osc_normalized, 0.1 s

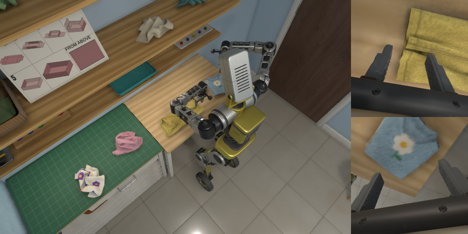R 435 -334 977, 0 0 -100, 65 -76 0, 88. L 374 -56 802, 0 7 -100, 0 100 7, 53. Base. Camera -292 702 2303, 40 -31 -86, -64 -77 -3

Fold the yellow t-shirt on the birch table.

[0.000, 0.000, 0.000, 0.000, 0.000, 0.000, -0.60, 0.003, -0.002, -0.026, 0.000, 0.000, 0.000, 0.04, 0.000, 0.000, 0.000]
